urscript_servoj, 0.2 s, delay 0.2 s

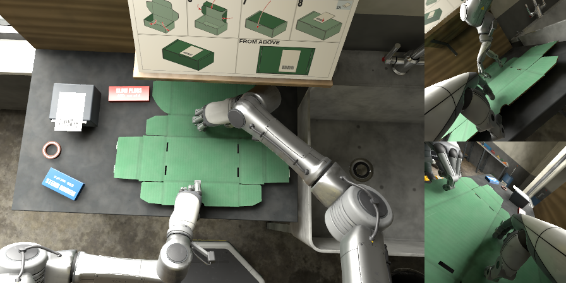R joints 48 24 -57 69 82 -57 -54, 646 -43 23, 0 -1 -100, 0 100 -1, 69, tips 12 9 134, 25 90 135, 8 98 136, -11 93 131. L joints 28 30 -93 109 -28 -81 98, 431 18 26, 25 -3 -97, -96 14 -25, 21, tips 15 -24 122, 17 -77 123, 6 -47 80, -11 -43 72. Torso joints 862. Base. Camera 381 -25 1079, 20 0 -98, 1 -100 1
servoj([0.8299, 0.4165, -0.9918, 1.2042, 1.4322, -0.9874, -0.9390]) # right
rq_move(86) # right
set_thumb([0.012, 0.009, 0.134]) # right
set_index([0.025, 0.090, 0.135]) # right
set_middle([0.008, 0.098, 0.136]) # right
set_ring([-0.011, 0.093, 0.131]) # right
servoj([0.4804, 0.5158, -1.6215, 1.9041, -0.4812, -1.4056, 1.7139]) # left
rq_move(203) # left
set_thumb([0.015, -0.024, 0.122]) # left
set_index([0.017, -0.077, 0.123]) # left
set_middle([0.006, -0.047, 0.080]) # left
set_ring([-0.011, -0.043, 0.072]) # left
set_torso([0.862])
set_base([0.000, 0.000, 0.0000])

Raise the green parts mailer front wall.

servoj([0.7370, 0.5475, -1.0041, 1.4937, 1.3390, -0.9864, -0.7760]) # right
rq_move(87) # right
set_thumb([0.012, 0.008, 0.134]) # right
set_index([0.025, 0.093, 0.135]) # right
set_middle([0.007, 0.094, 0.135]) # right
servoj([0.4900, 0.5153, -1.6056, 1.8732, -0.4675, -1.3714, 1.7175]) # left
rq_move(219) # left
set_thumb([0.016, -0.023, 0.122]) # left
set_index([0.017, -0.078, 0.123]) # left
